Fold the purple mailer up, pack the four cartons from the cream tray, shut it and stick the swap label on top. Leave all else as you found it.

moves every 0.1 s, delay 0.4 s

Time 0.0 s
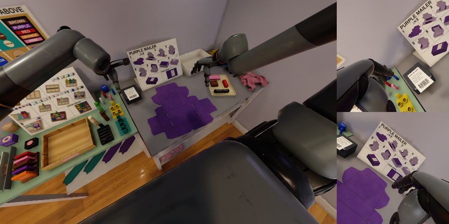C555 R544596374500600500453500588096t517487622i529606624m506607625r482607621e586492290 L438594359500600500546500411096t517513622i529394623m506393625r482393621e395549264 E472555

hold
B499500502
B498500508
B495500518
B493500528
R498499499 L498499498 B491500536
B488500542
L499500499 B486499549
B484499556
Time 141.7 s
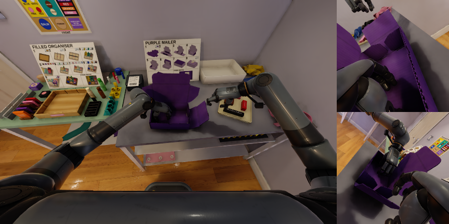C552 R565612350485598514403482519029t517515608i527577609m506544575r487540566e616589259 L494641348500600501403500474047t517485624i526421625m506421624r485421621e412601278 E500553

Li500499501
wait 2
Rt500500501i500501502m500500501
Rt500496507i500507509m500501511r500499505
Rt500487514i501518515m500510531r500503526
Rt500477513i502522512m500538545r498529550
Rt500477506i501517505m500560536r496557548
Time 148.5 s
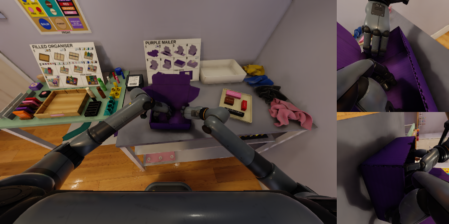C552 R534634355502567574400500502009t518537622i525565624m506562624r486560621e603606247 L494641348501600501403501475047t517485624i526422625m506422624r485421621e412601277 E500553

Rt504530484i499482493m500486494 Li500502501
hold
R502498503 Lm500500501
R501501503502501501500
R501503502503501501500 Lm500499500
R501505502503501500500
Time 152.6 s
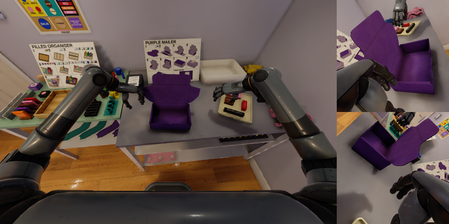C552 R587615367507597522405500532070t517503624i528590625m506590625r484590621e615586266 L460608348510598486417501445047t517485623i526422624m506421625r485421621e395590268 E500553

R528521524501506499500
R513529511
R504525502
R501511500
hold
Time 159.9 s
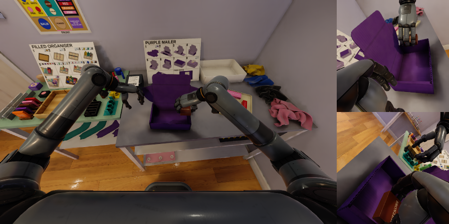C552 R521620347501597524400500504053t517511624i527580625m506581625r484581621e599598274 L460608348510598486416500445047t517485623i526422624m506421625r485421621e395590268 E500553

R500524499
R500513499
R500505500
hold
hold
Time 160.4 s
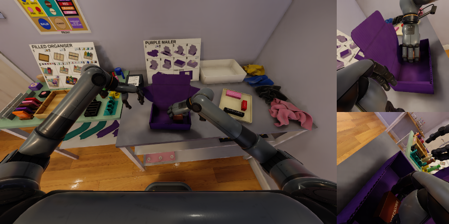C552 R517638347500597524400500502053t517511624i527580625m506581625r484581621e597602270 L460608348510598486416500445047t517485623i526422624m506421625r485421621e394590268 E500553

Rt500515499i499491499m500496499
Rt500505500i500497500m500498500r500499500
Rt500499500i500501500m500501500r500501500
Ri500502500r500502500
Rt500499500i500502500m500502500r500503500
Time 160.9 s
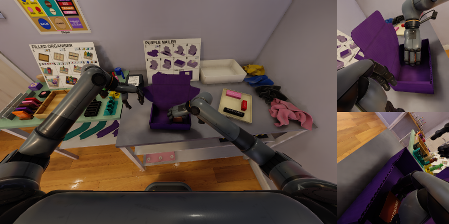C552 R517640347500597524400500502053t517511624i527580625m506581625r484581621e597602270 L460608348510598486416500445047t517485623i526422624m506421625r485421621e395590268 E500553

Rt500498500i500502500m500503500r500503500
Rt500496500i500505500m500505500r500504500
Rt500497500m500504500
Rt500499500
Rt500501500r500501500
R500497500
R500479500
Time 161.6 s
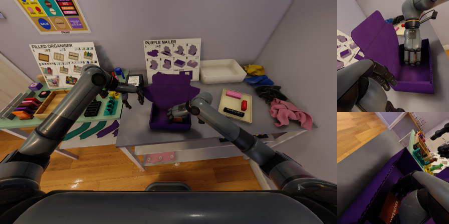C552 R517640347500597524400500502062t517506624i527585625m506586625r484585621e597602270 L460608348510598486416500445047t517485623i526422624m506421625r485421621e395590268 E500553

R502459500
R506452500
R512455499500502500500
R529469496499505500500e516492492
R546484494499507500500e523494477
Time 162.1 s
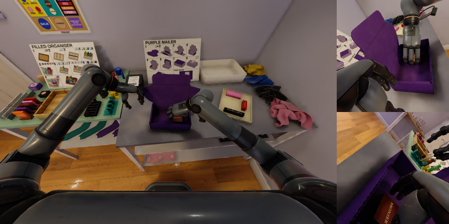C552 R517631347500597525400499502064t517506624i527586625m506587625r484587621e598600272 L460608348510598486416500445047t517485623i526422624m506421625r485421621e395590268 E500553

R554491493500508500500e526492469
R555493494500508500500e524491468
R552495500499511500500
R548497507498515501500
R540500514498518502500
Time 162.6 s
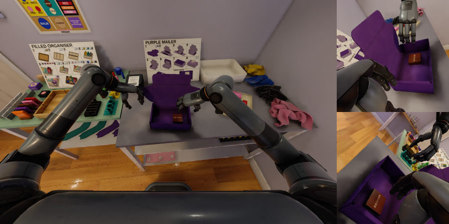C552 R535615345502597525401499512064t517506624i527587625m506587625r484587621e608595265 L460608348510598486416500445047t517485623i526422624m506421625r485421621e394590268 E500553

R532502519498519502500
R528502521498518501500
R525502521499518501500
R524502521499519502500
R525502521499519502500
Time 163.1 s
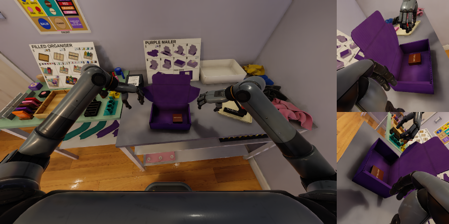C552 R559614349506598521408497540064t517506624i527587625m506587625r484587621e614592255 L460608348510598486416500445047t517485623i526422624m506421625r485421621e394590268 E500553

R525502521499518502500
R524502521499518502500
R525502520499519502500
R525502520499519502500
R524502521499518502500
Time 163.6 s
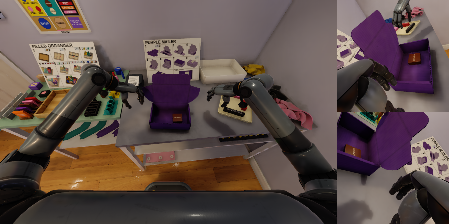C552 R573615361508598516428495569064t517506624i527587625m506587625r484587621e613593257 L460608348510598486416500445047t517485623i526422624m506421625r485421621e394590268 E500553

R524502522499518502500
R525502522499519502500
R525502521499519502500
R525502521499518502500
R525501521499518501500
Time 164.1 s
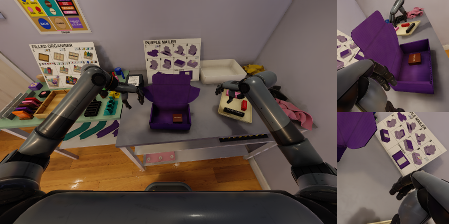C552 R587616372507599510457494590064t517506624i527587625m506587625r484587621e611593262 L460608348510598486416500445047t517485623i526422624m506421625r485421621e394590268 E500553

R524501522499518501500
R524502522499518502500
R525502522499518502500
R525502521499519502500
R525502521499519502500
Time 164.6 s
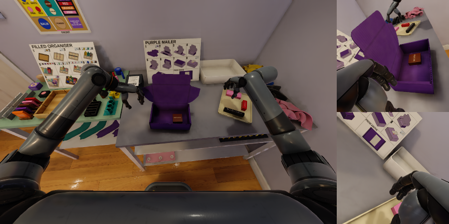C552 R601617384505600505491495599064t517506624i527587625m506587625r484587621e607592271 L460608348510599486416500445047t517485623i526422624m506421625r485421621e394590268 E500553

R525503521499518501500
R524509521499517501500
R522517519499516501500
R514522512499510501500
R505524504500504500500
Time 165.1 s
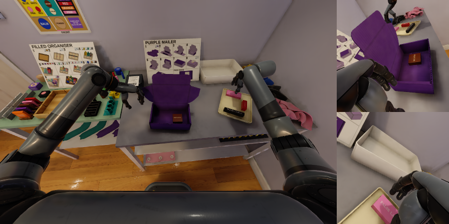C552 R615618396501600501526499596064t517506624i527587625m506587625r484587621e601587284 L460608348510599486416500445047t517485623i526422624m506421625r485421621e394590268 E500553

R501516499
hold
hold
hold
hold
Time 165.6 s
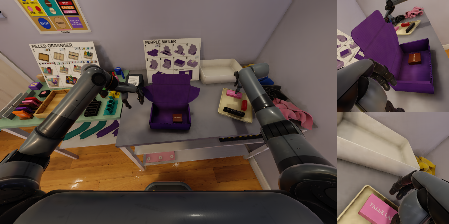C552 R622628401499600499541501591064t517506624i527587625m506587625r484587621e595585291 L460608348510598486416500445047t517485623i526422624m506421625r485421621e394590268 E500553

hold
R499499501
hold
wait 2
R499513502t500499500i500501500m500501500r500501500
R499524504
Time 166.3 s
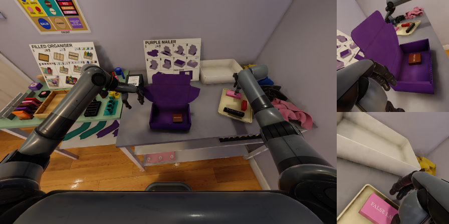C552 R621628401500600500541500591064t517506624i527587625m506587625r484587621e595585291 L460608348510598486416500445047t517485623i526422624m506421625r485421621e394590268 E500553

R499521504500501500500i500501500r500501500
R499512502
hold
hold
L500500500
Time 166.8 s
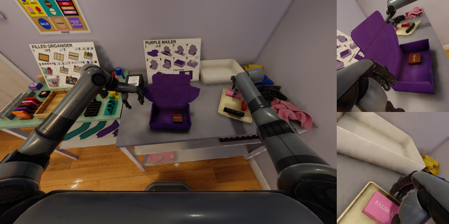C552 R621635403499600500542501591065t516506624i527587625m506588625r484587621e592585293 L460608348510598486416500445047t517485623i526422624m506421625r485421621e394590268 E500553

R500502500
R501502499t500503500i500497500m500497500r500497500
R499503495t500505500i500495500m500495500r500495500
R497504491 L501500500
R497505491t500504500i500495500m500495500r500496500
R498503494i500499500m500499500r500497500
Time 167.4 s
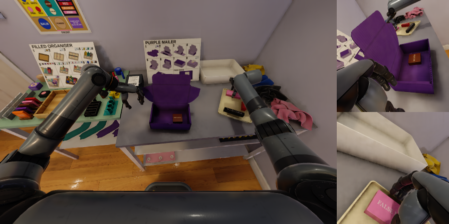C552 R621636403500600500542500591065t516506624i527587625m506588624r484588621e592586293 L460608348510598486416500445047t517485623i526422624m506421625r485421621e395590268 E500553

R498504495t501508500i500496500m500498500
R498505496t501500500i500499500m500499500
R498504498t500507500i500495500m500497500 L499500500
R499502499t500498500i500499500m500499500
Ri500499500
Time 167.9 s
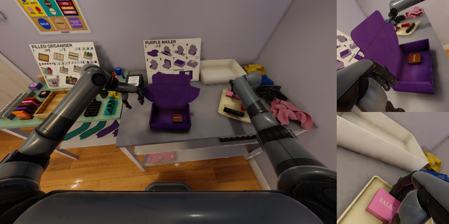C552 R620638399500600500542500591054t517512624i527582625m506582624r484581621e594590288 L460608348510598486416500445047t517485623i526422624m506421625r485421621e394590268 E500553

Rt500497500i500501500
hold
Rt500503500i500497500m500497500r500497500
Rt500505500i500495500m500495500r500495500
Rr500495500
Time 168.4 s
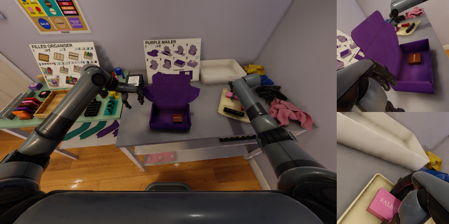C552 R619639399500600500542500591051t517513624i527580625m506581624r484581621e594590288 L460608348510598486416500445047t517485623i526422624m506421625r485421621e395590268 E500553

Rt500499500i500495500m500501500r500498500
Rt500504500i500498500m500499500
Rt500512498i500495499m500498499r500499500
Rt501520497i499492499m500495499r500498499
Rt501519497i499490499m500495499r500497499 L501500500
Rt501519497i499489499m500493499
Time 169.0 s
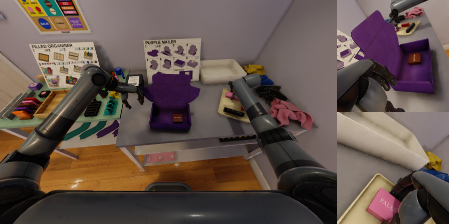C552 R619639399500600500542500591048t517513624i526578625m506578625r485577621e594590287 L460608348510598486416500445047t517485623i526422624m506421625r485421621e395590268 E500553

hold
hold
Ri499489498
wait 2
R500484499
R498467497499498500500
R488463491500492500500
R477472482500487500500
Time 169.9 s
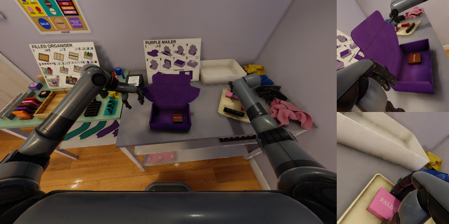C552 R619639399500600500542500591044t517517624i526577625m506577624r485577621e594590287 L460608348510598486416500445047t517485623i526422624m506421625r485421621e395590268 E500553

R471483478500484500500
R468491476500481501500
R468495475499481501500
R467495475499481501500
R467495475500481501500
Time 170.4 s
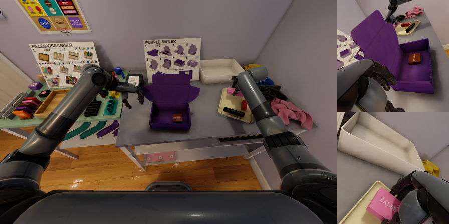C552 R612625393500600500529499596044t517516624i526577625m506577624r485577621e600593280 L460608348510598486416500445047t517485623i526422624m506421625r485421621e395590268 E500553

R468495476500481501500
R468495476499481501500
R468495475499481501500
R467495475500481501500
R468495475500481501500
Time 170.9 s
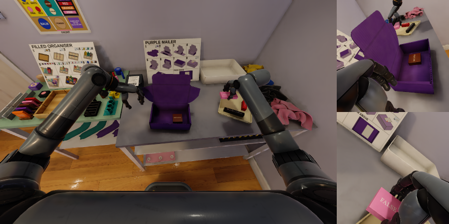C552 R594622379500600501494499600044t517516624i526577625m506577624r485577621e605597268 L460608348510598486416500445047t517485623i526422624m506421625r485421621e395590268 E500553

R468495475500481501500
R468494476500481501500
R468494476499481501500
R468495475499481501500
R467496476500481501500
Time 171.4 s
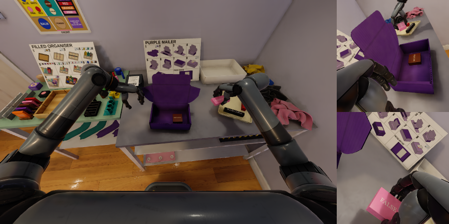C552 R577619366500600501459500591044t517516624i526577625m506577624r485577621e607598261 L460608348510598486416500445047t517485623i526422624m506421625r485421621e395590268 E500553

R466496477500481500500
R463496480500480500500
R459497485500481501500
R453499492499482501500 L499500500
R448500498499482501500
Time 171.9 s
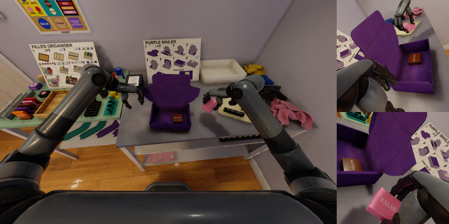C552 R559617352500600501430500571044t517516624i526577625m506577624r485577621e608598259 L460608348510598486416500445047t517485623i526422624m506421625r485421621e395590268 E500553

R445502501500482500500
R444503502500482500500
R445502503500482501500
R445502503501483501500
R447504503501484501500 L501500500
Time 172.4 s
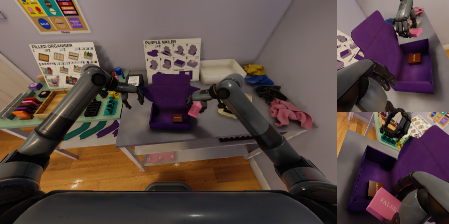C552 R533616347500600500409500542044t517516624i526577625m506577624r485577621e601598271 L460608348510599486416500445047t517485623i526422624m506421625r485421621e394590268 E500553

R451507502500485501500
R466519502500489501500
R483531501501495501500
R495537500
R500536499500500500500 L501499500
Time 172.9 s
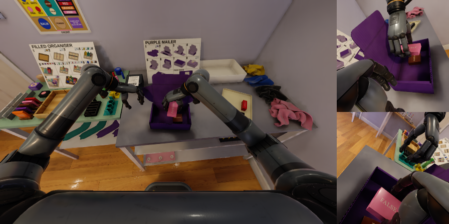C552 R503619349500600500401500510044t517516624i526577625m506577624r485577621e584596289 L460608348510598486416500445047t517485623i526422624m506421625r485421621e395590268 E500553

R501527499500500500500
R500517500
R500510500
R500506500 L500500499
hold
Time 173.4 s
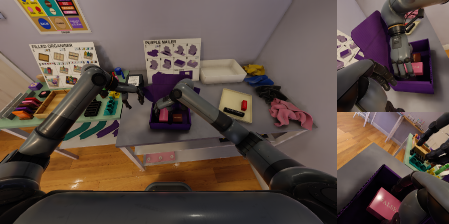C552 R496636349500600499400500502044t517516624i526577625m506577624r485577621e579600287 L460608348510599486416500445047t517485623i526422624m506421625r485421621e394590269 E500553

hold
hold
Rt501510499i500495500m500497500r500499500
R500500499t500499500i500499500m500499500r500499500
Ri500501500m500501500r500501500
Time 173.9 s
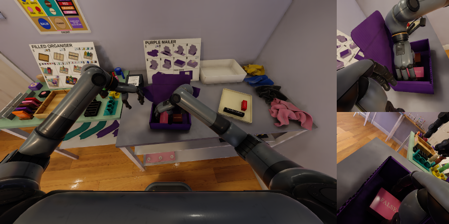C552 R496640349500600500400500503044t517516624i526577625m506577624r485577621e579601286 L460608348510598486416500445047t517485623i526422624m506421625r485421621e395590268 E500553

Rt500499500i500501500m500502500r500502500
Rt500499500i500502500m500503500r500503500
Rt500498500i500503500m500503500r500503500
Rt500496500i500505500m500504500r500504500
Rt500497500i500503500
hold
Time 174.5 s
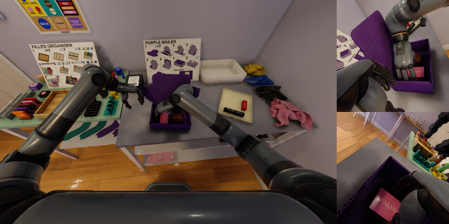C552 R496640349500600500400500503049t517514624i526579625m506579625r485579621e579601286 L460608348510598486416500445047t517485623i526422624m506421625r485421621e395590268 E500553

hold
R500488500
R501468500
R502454500
R505451500
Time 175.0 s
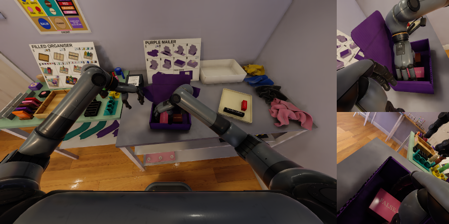C552 R496640349500600500400500503056t517510624i527583625m506583625r484583621e579601286 L460608348510598486416500445047t517485623i526422624m506421625r485421621e395590268 E500553

R517460499500501500500
R536476497500504500500
R551489496499505500500
R556494494499505500500e531501476
R556495494499505500500
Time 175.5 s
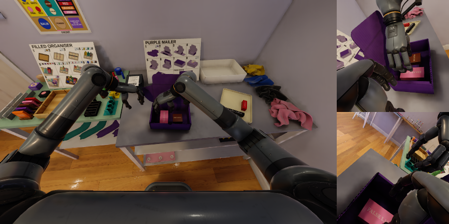C552 R500618349500600501400500503056t517510624i527583625m506583625r484583621e583596289 L460608348510598486416500445047t517485623i526422624m506421625r485421621e395590268 E500553

R555496495499505500500
R554496496499506500500 L499500500
R554497497500509499500
R550498499500512499500
R542500501499515500500
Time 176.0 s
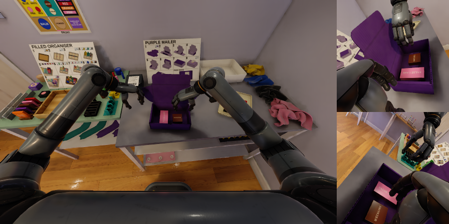C552 R529614346499600500401499513056t517510624i527583625m506583625r484583621e600595276 L460608348510598486416500445047t517485623i526422624m506421625r485421621e395590268 E500553

R534501503499518500500
R527502505499519499500
R523502506500519499500
R521502506500519499500e502504486
R521502506500519499500
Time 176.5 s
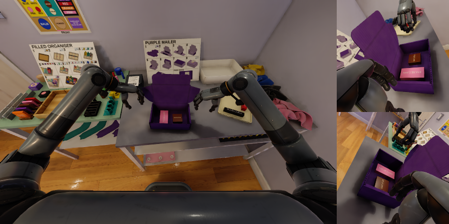C552 R553613346499600500407499537056t517510624i527583625m506583625r484583621e611593262 L460608348510598486416500445047t517485623i526422624m506421625r485421621e394590268 E500553

R520502506500518500500
R521502505500518500500
R521502506500519499500 L501500500
R520502506500519499500
R520503506499519500500
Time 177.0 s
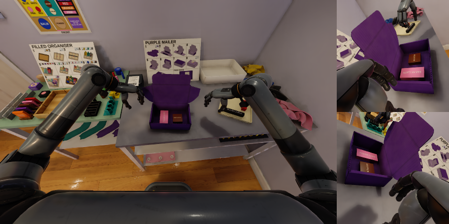C552 R566614349499600500426499568056t517510624i527583625m506583625r484583621e613595255 L460608348510598486416500445047t517485623i526422624m506421625r485421621e394590268 E500553

R521502506500518500500
R521502506500518499500
R520502506500519499500
R520502506500519499500
R520502506500518499500 L499500500
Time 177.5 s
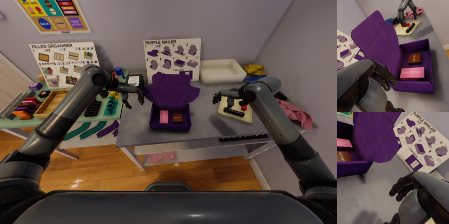C552 R577615352499600500455500589056t517510624i527583625m506583625r484583621e613596250 L460608348510598486416500445047t517485623i526422624m506421625r485421621e395590268 E500553

R520503506500518499500
R520503506500519500500
R521502506500519500500
R521502506500518499500
R521502506500518499500
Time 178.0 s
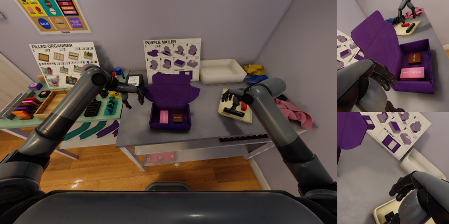C552 R589616356500600500489500599056t517510624i527583625m506583625r484583621e612597249 L460608348510598486416500445047t517485623i526422624m506421625r485421621e395590268 E500553

R520504507500519499500
R520507507499519499500
R518516505499515499500
R511527503500510500500
R505527501501505500500
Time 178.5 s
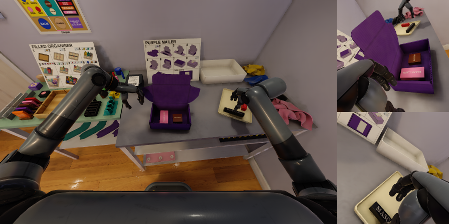C552 R600617359499600500525500597056t517510624i527583625m506583625r484583621e610599251 L460608348510598486416500445047t517485623i526422624m506421625r485421621e394590268 E500553

R502513500
R501503499
R500500499
R499500500
R500503500t500506500i500495500m500494500r501494500
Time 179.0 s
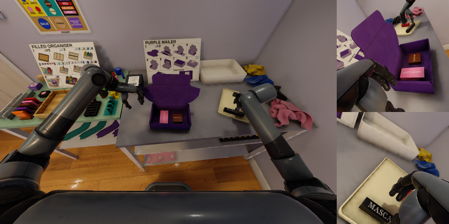C552 R606627361499600500541500591056t517510624i527583625m506583625r484583621e607602251 L460608348510598486416500445047t517485623i526422624m506421625r485421621e394590268 E500553

R502507500t500511500i499489500m500489500r501489500
R502512499t500505500i500498500m500499500r500495500
R501516499t500500499i500499500m500499500
R500518500t500503500i500496500m500496500r500498500
R500518500m500495500
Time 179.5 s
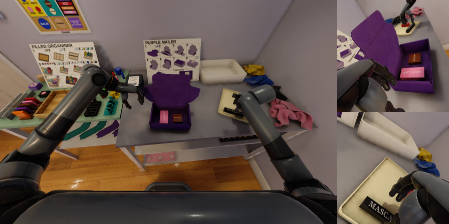C552 R606629361500600500541500591046t517515624i526578625m506578625r485577621e607602251 L460608348510598486416500445047t517485623i526422624m506421625r485421621e395590268 E500553

R500516499m500496500
R500511500t500505499i500496499m500498499
R500506500t500501500i500500499m500499500r500499500
Ri500501500
hold
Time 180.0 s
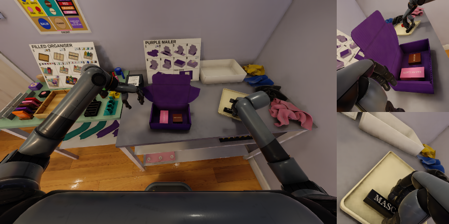C552 R607638361500600500541500591036t517520624i526572625m506573625r485573621e605604249 L460608348510598486416500445047t517485623i526422624m506421625r485421621e394590268 E500553

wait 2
Rt500506500i500495500m500495500r500495500
hold
Rt500506500i500495500m500495500r500495500
Rt500505500i500495500m500495500r500495500
Rt500504500i500495500m500495500r500495500
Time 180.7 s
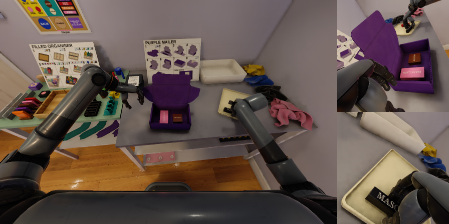C552 R607639361500600500541500591032t517522624i526571625m506571625r485571621e604605249 L460608348510598486416500445047t517485623i526422624m506421625r485421621e395590268 E500553

Rt500505500i499495500m500495500r500495500
R501501499499501500500t500501500i500499500m500499500r500495500
Rt500508498i500496499m500498499r500499500
Rt501516495i499493497m500497498r500498499
Rt502521493i499490497m500495498r500497499
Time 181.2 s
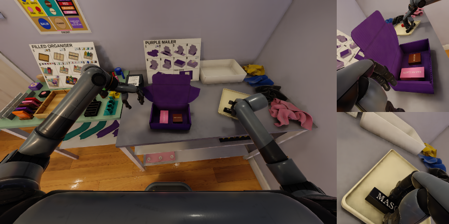C552 R607639361500600501541500591019t517529624i525565625m506564625r486563621e604605249 L460608348510598486416500445047t517485623i526422624m506421625r485421621e395590268 E500553

Rt502519494i499490497m500495498r500497499
Ri499489497m500494498
Rt501518494
hold
hold
